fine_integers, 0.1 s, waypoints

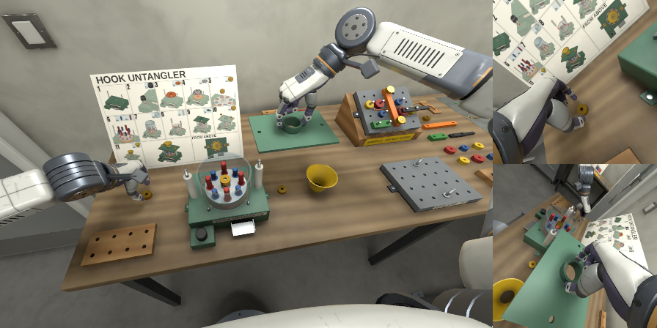R 525 -210 201, 0 0 -100, 1 100 0, 30, tips 15 16 124, 14 76 125, 6 45 63, -10 42 57, -22 42 51. L 502 221 40, 0 0 -100, -99 15 0, 24, tips 15 -19 124, 15 -74 126, 6 -44 74, -10 -41 66, -22 -39 60. Base. Head -10 49. Camera 127 -14 522, 65 -12 -75, -18 -98 0
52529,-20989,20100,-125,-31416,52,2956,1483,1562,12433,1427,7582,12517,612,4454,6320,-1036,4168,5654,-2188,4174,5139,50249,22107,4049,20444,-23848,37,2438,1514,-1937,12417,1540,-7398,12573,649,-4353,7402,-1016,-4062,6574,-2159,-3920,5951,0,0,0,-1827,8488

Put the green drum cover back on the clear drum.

49474,-14033,22911,-252,-31411,-21,1439,1708,4756,11612,1884,4439,11610,614,4462,6315,-1023,4358,5565,-2121,4089,5185,50230,22149,4102,20451,-23854,53,2431,1525,-1920,12418,1538,-7406,12575,649,-4358,7417,-1020,-4110,6509,-2076,-3927,5799,0,-13,-4,-2011,8469
